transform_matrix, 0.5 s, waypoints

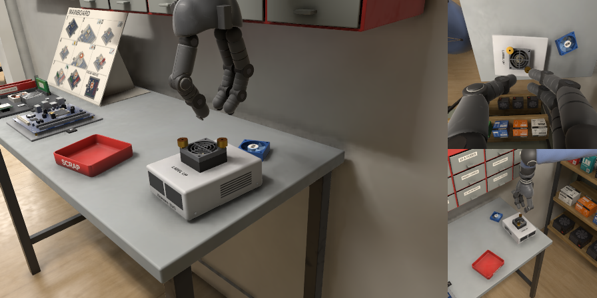R 641 -590 938, 1 0 -100, 87 -49 1, 22, tips 0 -23 176, 15 21 178, -15 21 178. Base. Camera 96 -845 1140, 83 36 -43, 38 -92 -5
matrix: 0.493 0.870 0.010 0.641 0.870 -0.493 0.003 -0.590 0.007 0.007 -1.000 0.938; gripper: 0.022; thumb: 0.000 -0.023 0.176; index: 0.015 0.021 0.178; middle: -0.015 0.021 0.178
base: 0.000 0.000 0.000

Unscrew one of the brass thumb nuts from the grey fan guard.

matrix: 0.547 0.837 0.006 0.633 0.837 -0.547 0.002 -0.529 0.004 0.004 -1.000 0.894; thumb: 0.000 -0.023 0.177
